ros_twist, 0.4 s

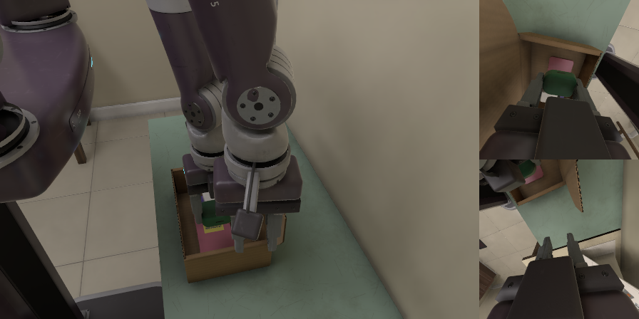R 357 -272 211, 0 0 -100, 99 -17 0, 32. L 328 -120 108, 0 0 -100, -100 -3 0, 59. Base. Camera 275 -558 596, 16 75 -64, 98 -22 -1

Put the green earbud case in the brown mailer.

right_twist: {linear: {x: 0.000, y: 0.001, z: 0.000}, angular: {x: 0.00, y: 0.00, z: 0.00}}
right_gripper: {position: 0.032}
left_twist: {linear: {x: 0.001, y: -0.001, z: -0.004}, angular: {x: 0.00, y: 0.00, z: -0.03}}
left_gripper: {position: 0.049}
cmd_vel: {linear: {x: 0.000, y: 0.000}, angular: {z: 0.000}}
